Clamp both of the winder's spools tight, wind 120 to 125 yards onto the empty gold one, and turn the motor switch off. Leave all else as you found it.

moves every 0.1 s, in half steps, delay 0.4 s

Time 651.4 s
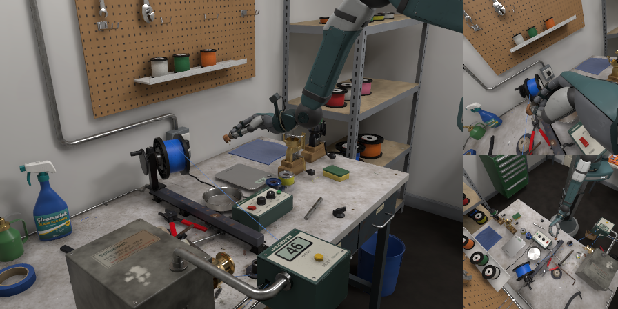C521 R498598541410542487489506599006t516537622i521558624m504559624e582497499

B500500572
R500500498 B500500577
R500500498500500500500 B500500580
B500500583
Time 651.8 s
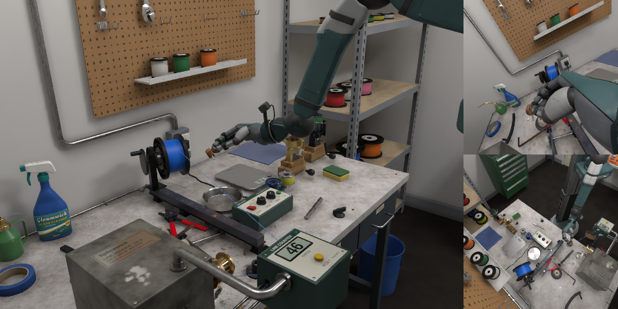C521 R487598512414542472472506596006t516537622i521558624m504559624e576497485

B500500584
B500500586
B499500586
B499500586
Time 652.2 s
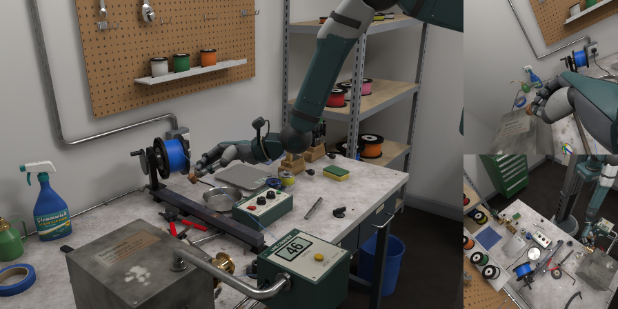C521 R479598471422542453451506587006t516537622i521558624m504559624e573497465

B500500585
B500500582
B500500580
B500500577
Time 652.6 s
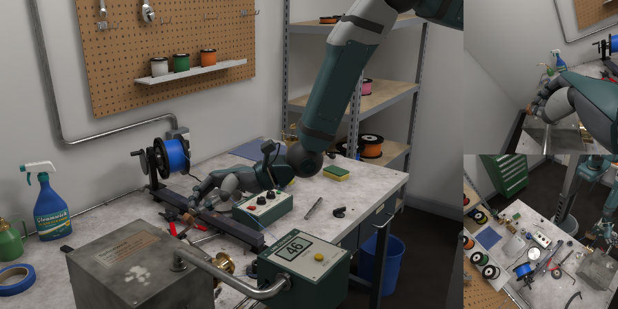C521 R482598425436542436431506572006t516537622i521558624m504559624e574497442

B500500573
B500500569
R500500500 B500500564
B500500558
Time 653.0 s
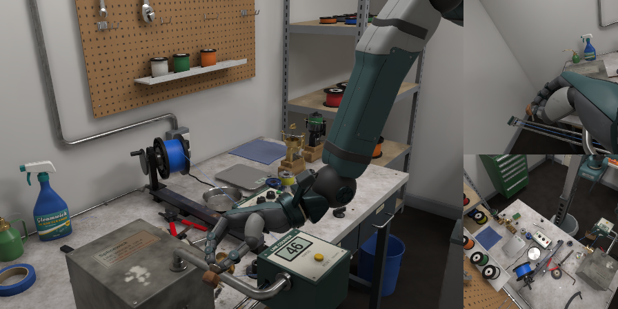C521 R496598382454542422416506553006t516537622i521558624m504559624e581497421

B500500551
R499500501 B500500545
B500500538
B500500531
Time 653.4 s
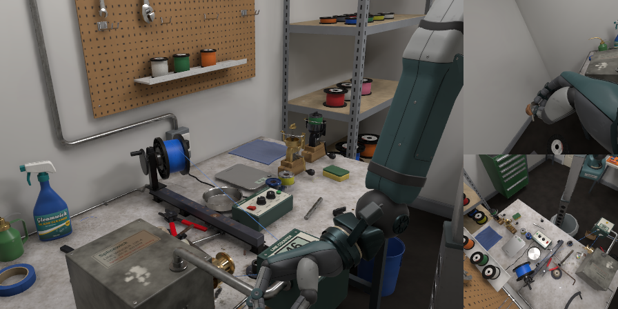C521 R515598349471542414407506535006t516537622i521558624m504559624e591497404

B500500523
R500498500 B500500515
R500498503 B500500507
B496500498
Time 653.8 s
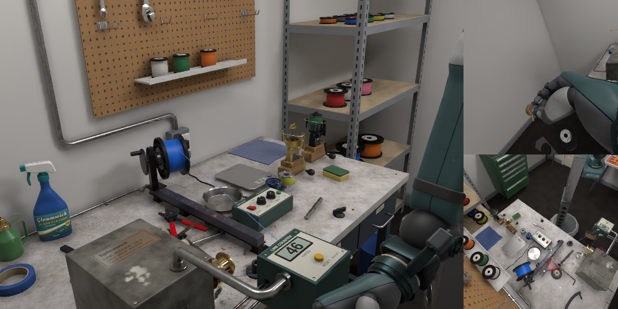C521 R532598330483542411403506522006t516537622i521558624m504558624e599497395

R498500501 B487500487
B476501475
B465501464
R501496507 B454502456
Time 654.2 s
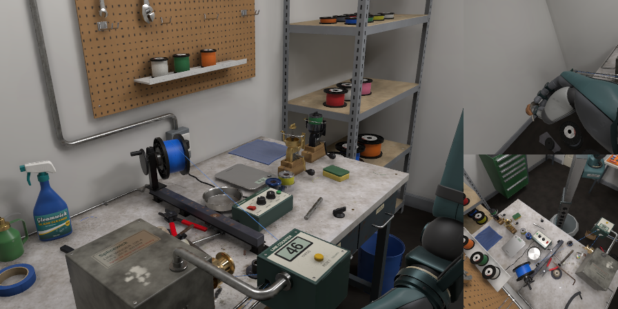C521 R538598324487542410402506517006t516537622i521558624m504558624e602497392

R501498504 B446503449
B439503441
R500498503 B435504439
R500498503500500500500 B433504435
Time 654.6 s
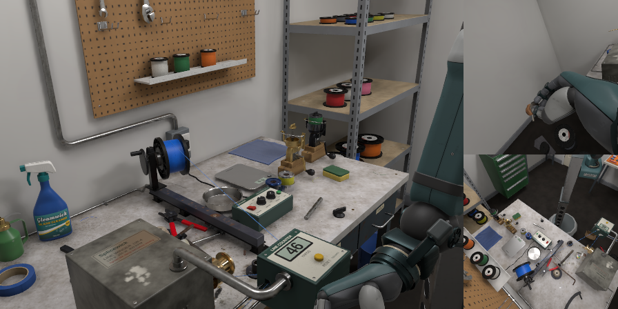C521 R531598341481542411403506524006t516537622i521558624m504559624e599497405

B433504435
B434504437
B438504441
R501500498 B444503447
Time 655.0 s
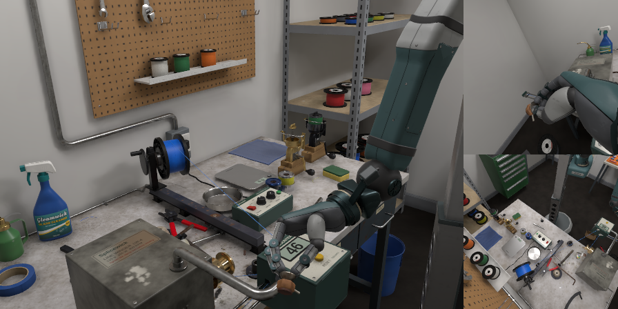C521 R520598389467542416408506540006t516537622i521558624m504558624e598497441

B453502456
B462502464
R498500495 B472501473
B484501485
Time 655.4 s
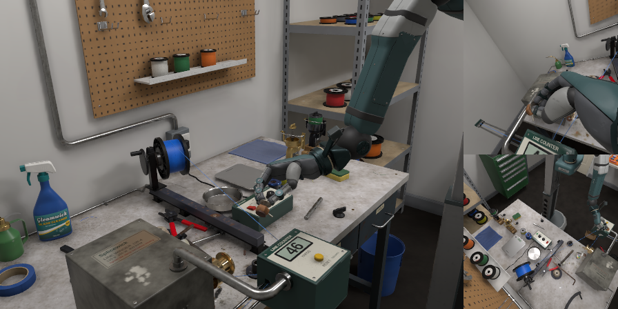C521 R517598445451542424418506556006t516537622i521558624m504559624e603497480

R500502496
hold
R498502495
hold
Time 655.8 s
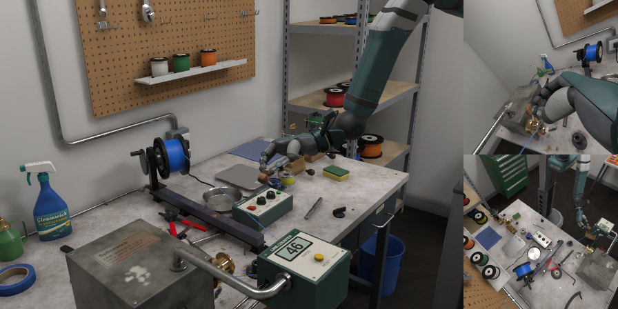C521 R521598478443542430424506565006t516537622i521558624m504559624e610497504

hold
hold
hold
B500500500
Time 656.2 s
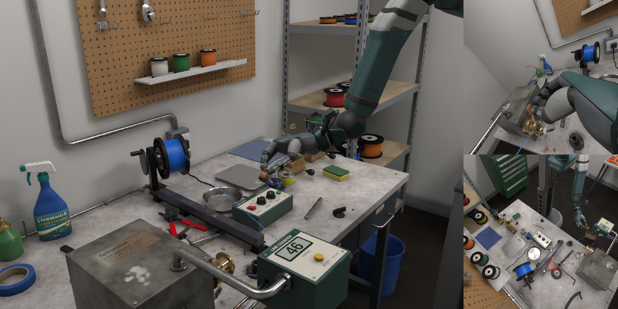C521 R521598479443542430425506565006t516537622i521558624m504558624e611497505

R502504501
R502516501e500518500
R500532500e500534500
R498546499e500546500
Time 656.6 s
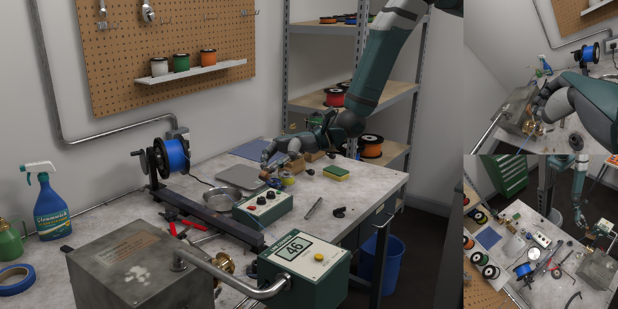C521 R521598479442542430425506566006t516537622i521558624m504558624e611497505

R500554500e496552499
R502550501e498550499
R500546500e500546500
R500544500e500546500
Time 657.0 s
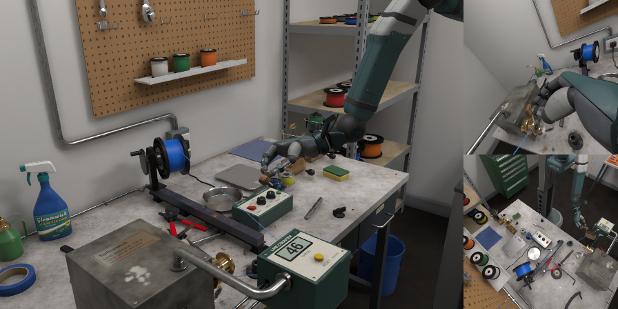C521 R521602480442542430425506566006t516537622i521558624m504558624e611501505

R500542500e500544500
R500542500e500542500
R500542500e500542500
R500542500e500542500
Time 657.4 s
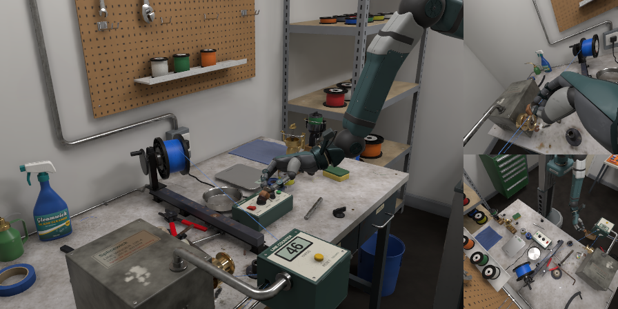C521 R521612480442542430425506566006t516537622i521558624m504558624e610511505

R500538500e502540501
R500534500e504534501
R500524500e504526500
hold
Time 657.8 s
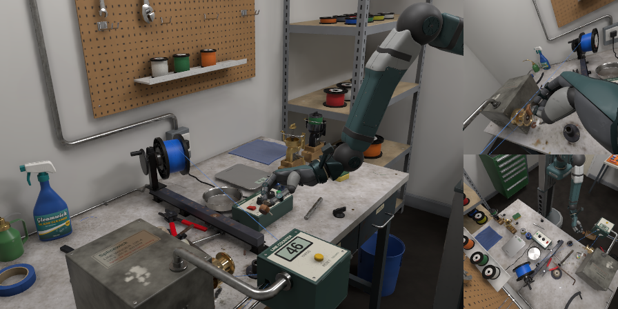C521 R521622480442542430425506566006t516537622i521558624m504558624e610521505

hold
hold
hold
hold
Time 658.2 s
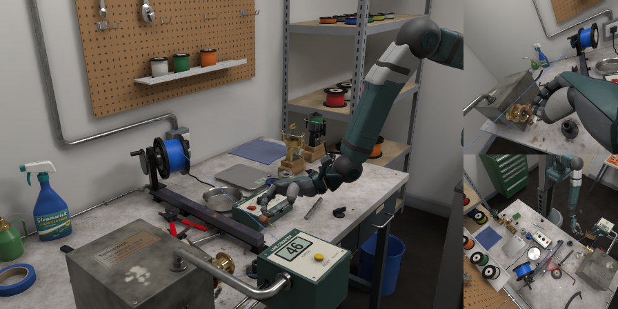C521 R521629480442542430425506566006t516537622i521558624m504558624e611528505

R494518500492504503500
R482538501482506508500
R469560503470510510500
R461574501462512513500
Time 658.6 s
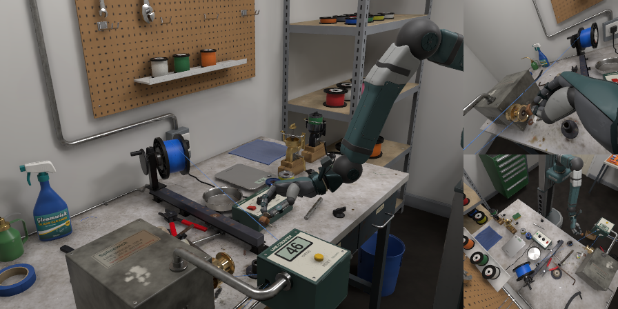C521 R521629480442542430425506566006t516537622i521558624m504558624e611528505

R456580497460510514500
R452574491461508512500
R451556478467504508500
R451534467476500506500
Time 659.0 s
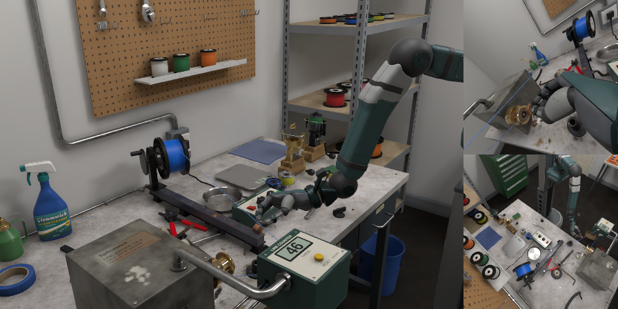C521 R516637479437528428428513568006t516537622i521558624m504558624e607539505

R459516468485498500500
R469506475492498499500
R484500487
R493500495
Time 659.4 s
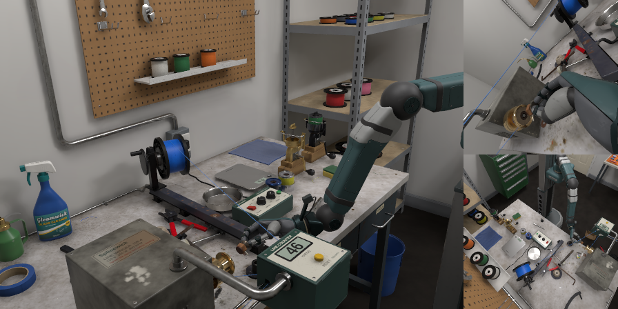C521 R506650475432504426429525566006t516537622i521558624m504558624e605565503

hold
hold
R502502501493502495500
R503506499486502492500
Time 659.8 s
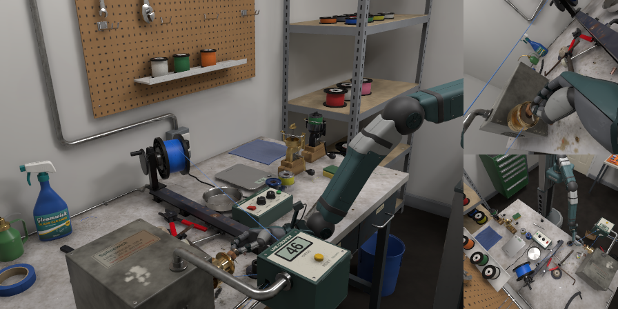C521 R500651471433500426429528564006t516537622i521558624m504558624e606574501

R503510497478504489500
R501512496476504486500
R500510496479504487500
R499506493486502492500
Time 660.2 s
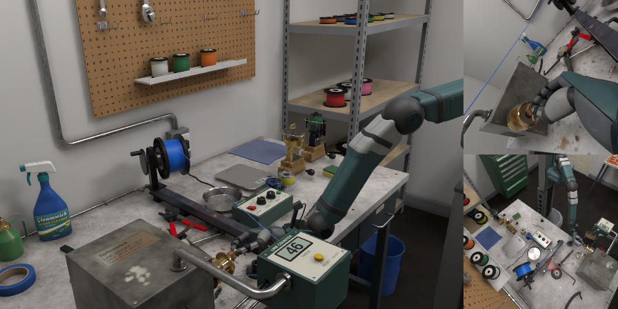C521 R500652471433499426430532564006t516537622i521558624m504558624e606574501

R493504491
R489500489498500499500
R492498493
R497498497498500499500
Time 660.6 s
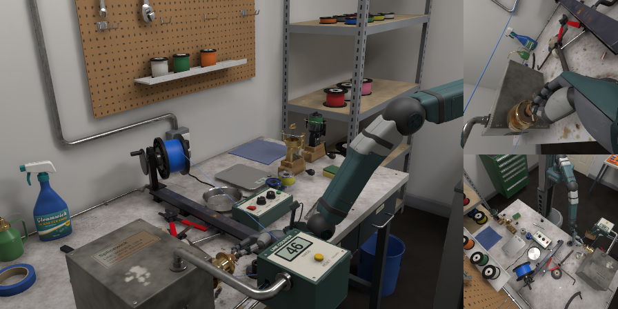C521 R500654470431494428435547559006t516537622i521558624m504558624e606574500

R499498497495500496500
R501498496491502490500
R501498496487504484500
R501498496484506481500
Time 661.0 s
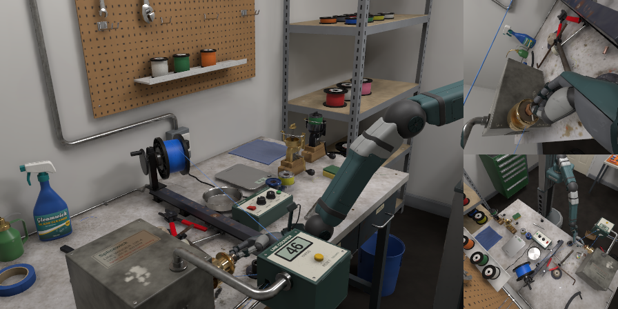C521 R499654468431493428435549558006t516537622i521558624m504558624e607576500

R501498496482506480500
R501498496483508478500
R501498496481508477500
R501498496480510479500
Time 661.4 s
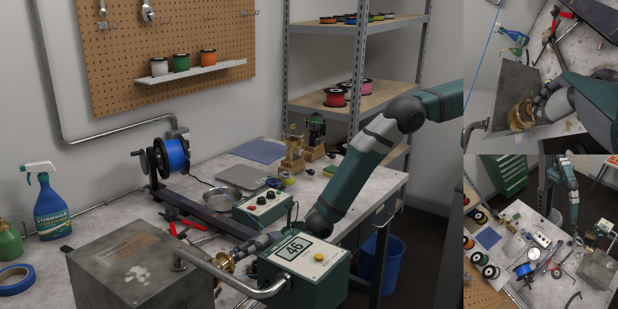C521 R499654468428494430441559555006t515538622i521558624m504559624e606573499

R501498498482510480500
R499498497484510481500
R499498497487508484500
R498500499490506487500
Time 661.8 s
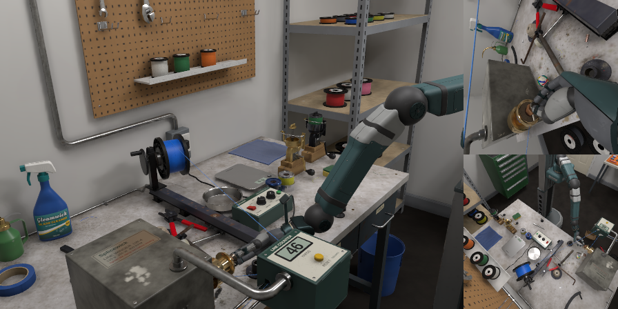C521 R499654468424496435454574549006t516539621i521559624m504559624e606567498

R498500499494504493500
hold
hold
Rt501515494m501494498
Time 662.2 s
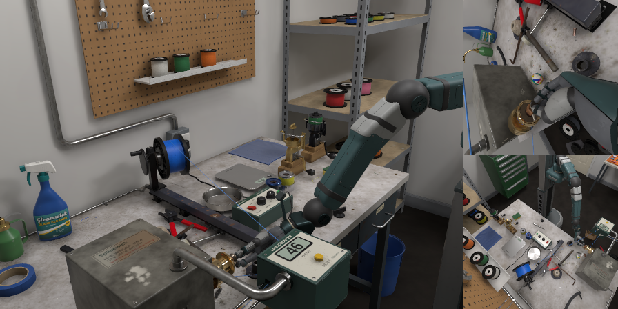C521 R500654468420499440467584543006t516539621i521560624m504559624e606563498

Rt500508497i499493497m501498499
Rt499494502i500504500m500506501
Rt498484503i500511501m500512501
Rt498481503i500512501m500513501
R496498500t498479503i500508501m500508501
Rt499489501
Rt500498500
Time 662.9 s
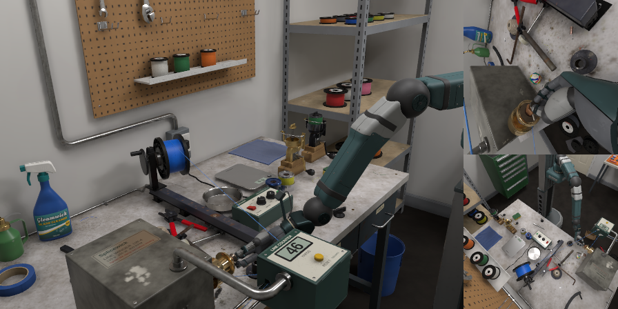C521 R500654468419500441469586542006t517539621i521561624m504560624e606562497

R502500505t500502500
R517500517502502501500t500503500m500499500
R532498528505500504500
R539496516515492517500
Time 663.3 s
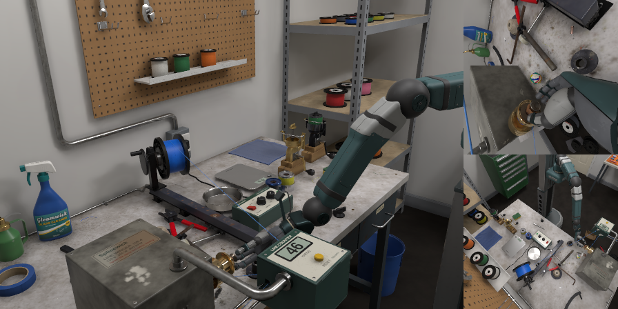C521 R499654467419500441469585542038t515519624i521572625m504572625e606562497

R537494493525482529500
R533496477533478535500
R530496473536478538500
R528496473536480540500
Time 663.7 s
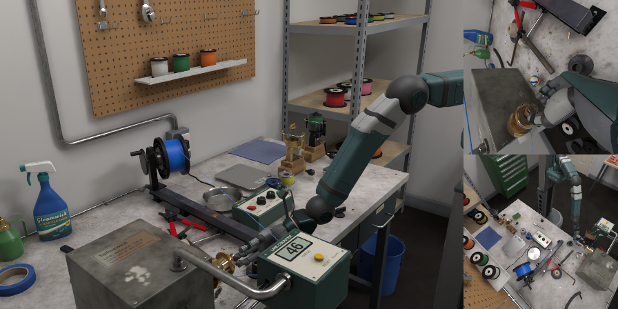C521 R503654471419500442469584543036t515521624i521572625m504572625e606559499

R525498476536484540500
R517498479530488532500
R513500484521492523500
R508500490510496513500
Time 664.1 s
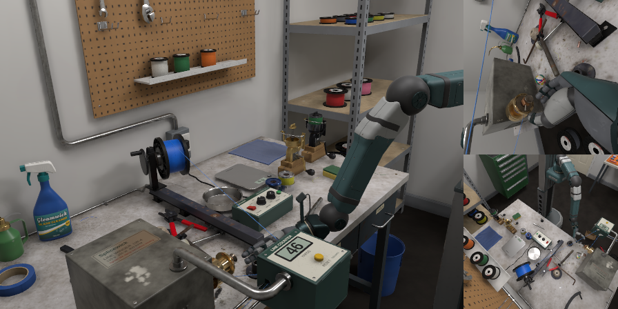C521 R510652467429496430444563554035t515522624i521572625m504572625e606561497

R503500497
hold
R498500499500500500500
hold
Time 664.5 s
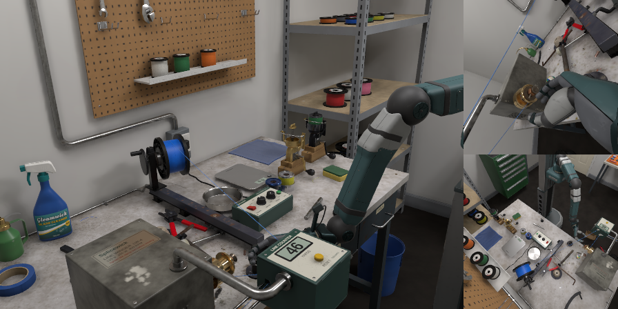C521 R514652463436496423427535558035t515522624i521572625m504572625e607567496

R500500500
Rt515505500i500510501m500505501
Rt540526492i502533496m500527503
Rt551546477i504553486m500548499
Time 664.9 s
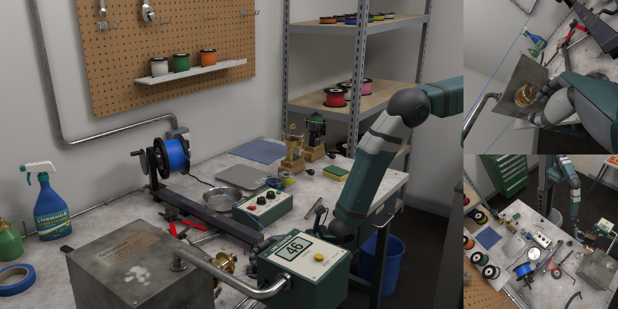C521 R515652463437496422426533559035t515522624i521572625m504572625e607568496

Rt536561461i505556474m500562485
Rt502561455i503535480m500549480
Rt488540470i501515488m500527483
Rt488518487i501506494m500511491
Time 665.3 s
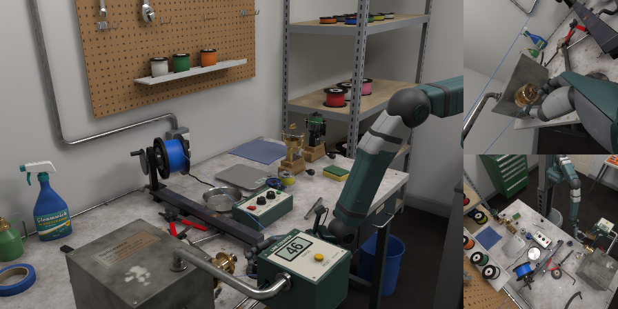C521 R515652463437496422426533559041t543535622i522593625m504588629e607568496

Rt493503500i501499500m500498501
Rt495493509i502491508m500452518
Rt490486515i502477517m501404498
Rt482480516i502479515m501406457
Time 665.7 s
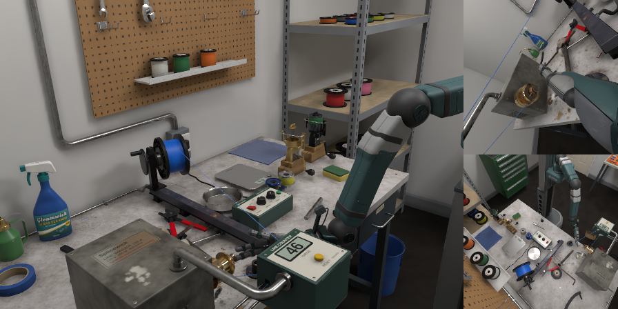C521 R515652463437496422426533559026t561601575i526639602m504646610e607568496

Rt479484511i501480511m501444442
Rt484492503
Rt493495501i500494503
Rt499496502m500500493
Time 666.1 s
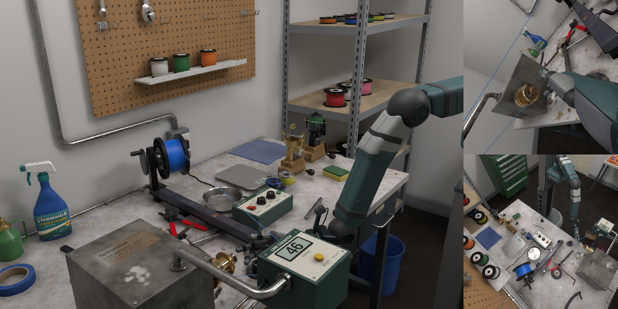C521 R515652463437496422426533559000t551592587i528625613m505572620e607568496

R501500496t500497501m500501495
R502508484500498500500t500498500
R500516468500496500500
R493516458500494500500
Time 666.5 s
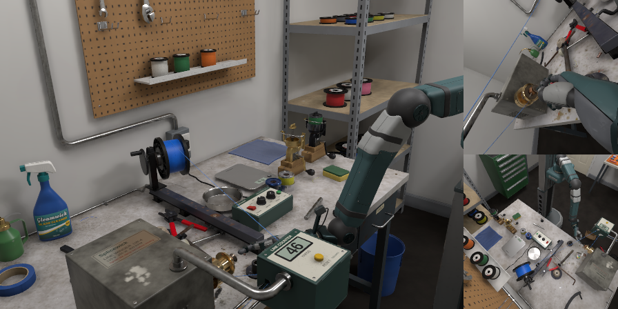C521 R515652463437496422426533559000t533580594i529610621m505539568e607568496

R485512457500494500500
R480506464
R474498464500496500500
R480484460i498496502
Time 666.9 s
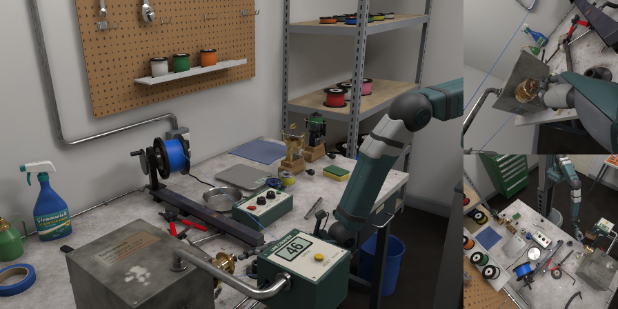C521 R515654458439496421425533557000t533578594i529610621m505540564e607570494

R489470452i498494502
R500462463i501494502
R498458488i502496501
R488466504501500503500i505499500
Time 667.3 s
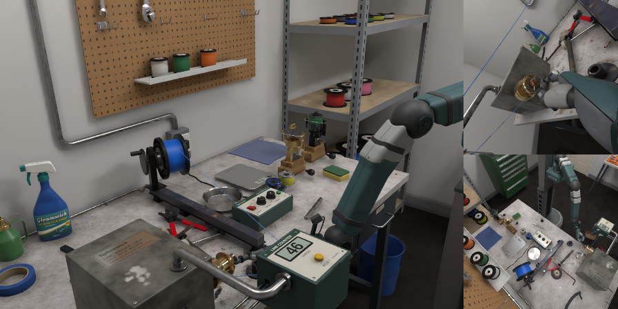C521 R511655455440497420424534556000t533578594i526614620m505540564e608574493

R478480511501502503500i503500500
R475490514501504503500i504501500
R475500518i503503499
R479514520500504500500
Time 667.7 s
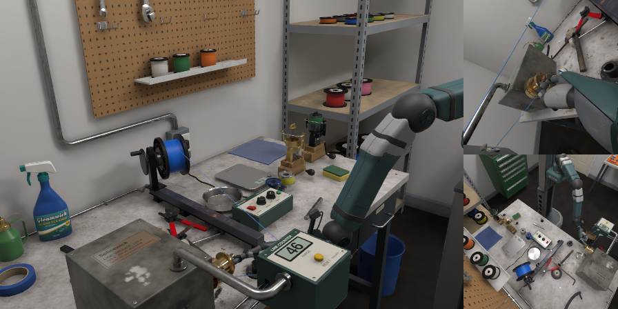C521 R510649452441496419423534555000t533578594i525607622m505540564e608570492

R481522516i502505499
R489528511
R495532507i499505498
R504534500i498502499
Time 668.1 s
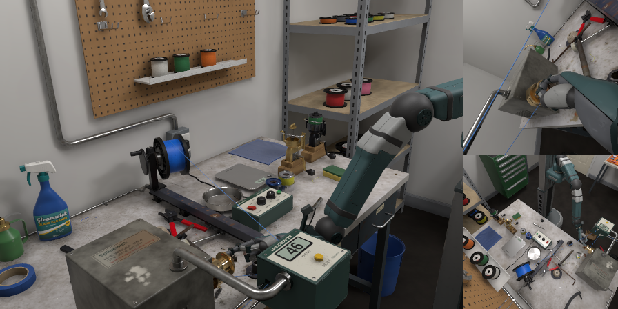C521 R505647455439496421424533557000t533578594i529606623m505540564e608570494

R512532492i498501499
R519524486500498500500i497500500
R525514482500496500500
R525502480i496498501
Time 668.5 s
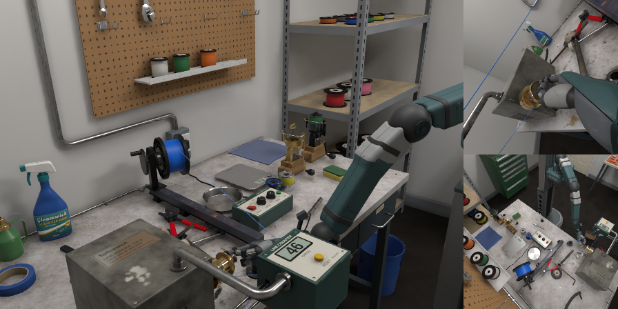C521 R503653457438496422425532558000t533578594i532611621m505540564e608577495

R525492480499496497500i497497501
R520482482i498496502
R516474487500498500500i499495502
R507470492i500495502
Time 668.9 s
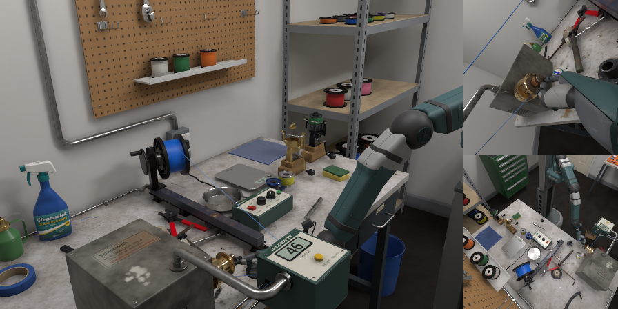C521 R507657454440496420424532556000t533578594i530614620m505540564e610581494

R500466496i501495502
R492468503
R486472509500502500500i502497501
R479482515i503499500
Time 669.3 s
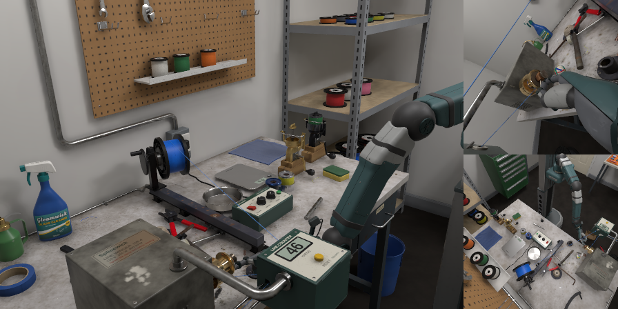C521 R511653451441496419423533554000t533578594i526612621m505540564e609575492

R477490521501504503500
R475502520501504503500i504502499
R477514519500504500500i503503499
R481522514i502504498
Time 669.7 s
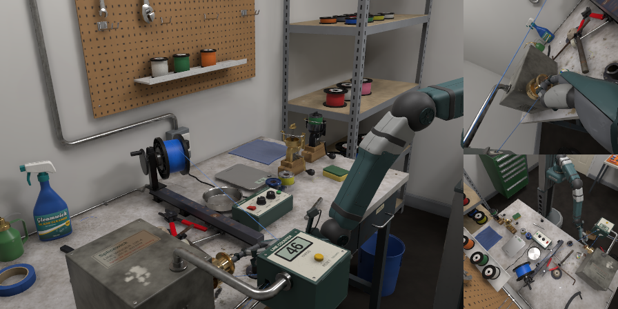C521 R509647451441496420423534555000t533578594i526606623m505540564e608569492

R487528510i501507498
R494534504
R503540499i500508497
R513532490i498504499
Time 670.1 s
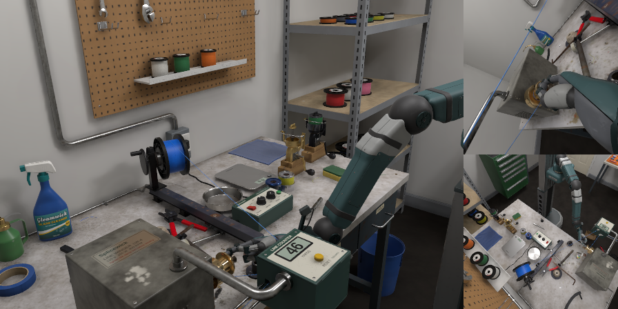C521 R504648455439496421425533557000t533578594i530603623m505540564e608572494

R519524484500498500500
R523514481500496500500i497500500
R525504482i496499501
R519496484i496498501
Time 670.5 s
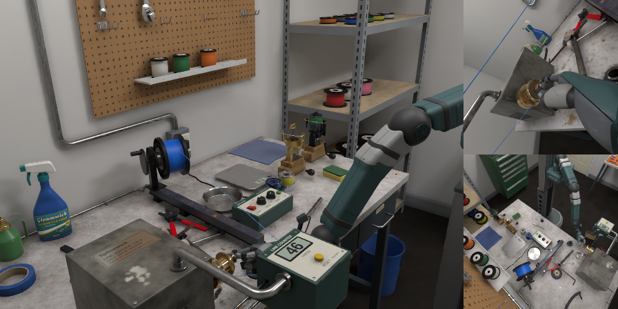C521 R503655456438496421425532557000t533578594i532612620m505540564e609579495

R513492488500498500500i497496502
R510492491
R507492492i499495502
R506490491500498500500i500495502
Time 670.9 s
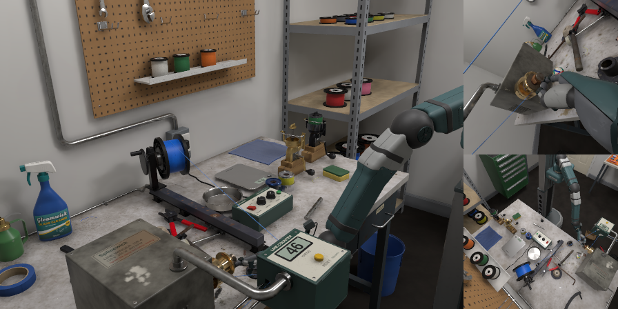C521 R508657453440496420423533556000t533578594i530616619m505540564e610581493

R507490494i500494502
R506490496i501493502
R504488495i501493502
hold
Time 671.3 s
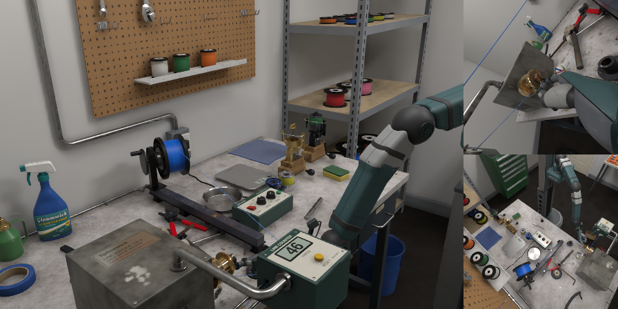C521 R509655451441496419423533555000t533578594i527614620m505540564e609578492

Ri502495502
Ri503495502
hold
Ri503495501
